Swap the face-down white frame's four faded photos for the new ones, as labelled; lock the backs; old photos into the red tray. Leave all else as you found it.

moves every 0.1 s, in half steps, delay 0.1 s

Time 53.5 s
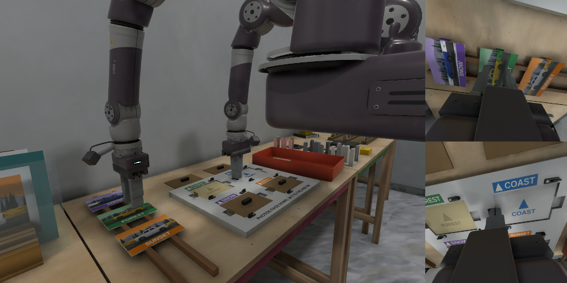C511 R519570435500600500573500569001e535445424 L448566382500600500569500428034e470443366

hold
hold
hold
hold
L503496501
hold
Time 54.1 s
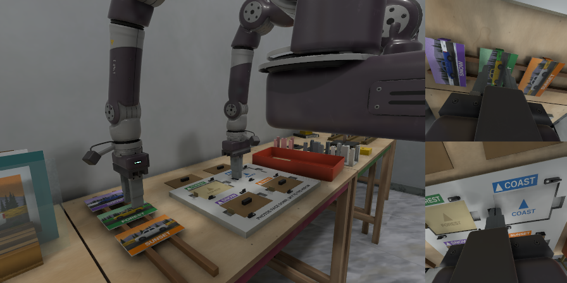C511 R519570435500600500573500569001e535445424 L448565382500600500569500428034e470443366

hold
hold
R502500499500500500513
hold
hold
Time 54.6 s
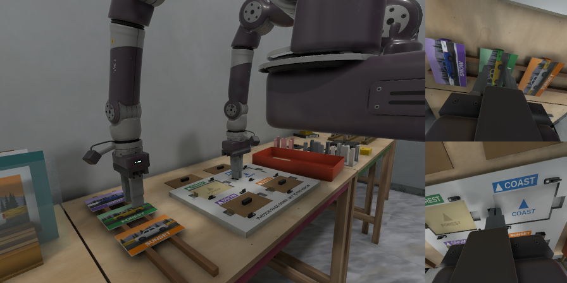C511 R519570434500600500573500569014e535445424 L448565382500600500569500428034e470443366

hold
R502492499
R503480501
R498476496
R490480487
R471484471
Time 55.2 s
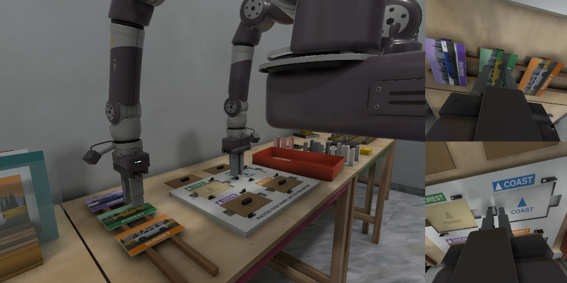C511 R518566434500600500573500569014e535441423 L448565382500600500569500428034e470443366

R451488450
R435492435
R425496427
R420498422500500500500
R420500422
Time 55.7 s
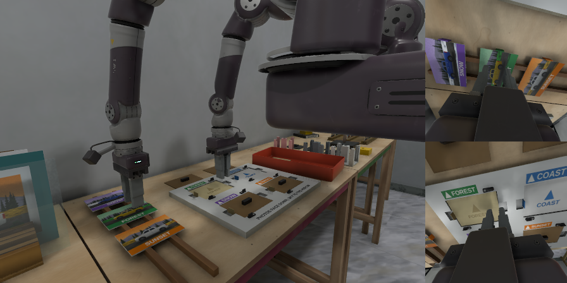C511 R502564419500600500573500569014e527443407 L448565382500600500569500428034e470443366

R428502430
R441504443
R460504461
R480504481
hold
